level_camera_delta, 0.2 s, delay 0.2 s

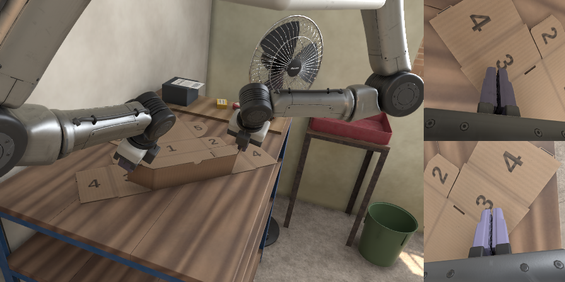R 122 414 770, 1 87 48, 92 18 -34, 2. L -166 414 632, -39 87 30, 30 -19 94, 2. Base. Camera 1329, 4 47 88, 100 -8 0

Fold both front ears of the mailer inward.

R443495495511403478498 L539496541489597523498 B500500500
